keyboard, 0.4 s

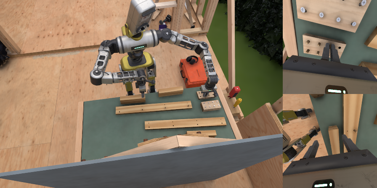R -41 1186 748, 0 100 0, 15 0 -99, 78. L 460 1263 750, 0 100 0, -99 0 -13, 6. Base. Camera 1317, -3 85 52, 100 4 0

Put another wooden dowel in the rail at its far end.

L> r52 w1 x6
